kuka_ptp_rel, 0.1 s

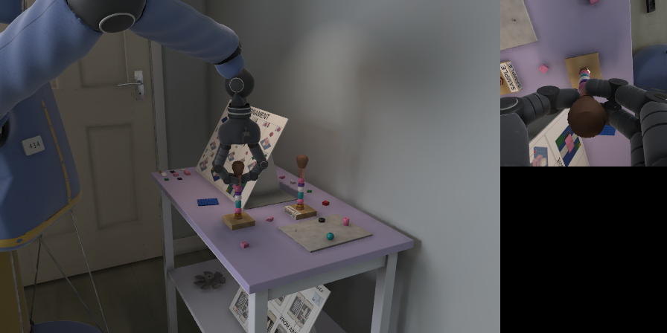R joints 122 21 -111 108 -73 26 -21, 699 -12 122, -1 0 -100, -96 -28 1, 2, tips 0 -15 159, 15 10 160, -15 9 160. Torso joints 455. Base. Camera 821 -1088 508, -8 95 -30, 100 9 0

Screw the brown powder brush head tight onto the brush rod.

PTP_REL {A1 -0.34, A2 0.07, A3 0.54, A4 -0.15, A5 -0.71, A6 -0.05, A7 10.12}
GRIP(0.0)
SET_torso({t1 -1.1})
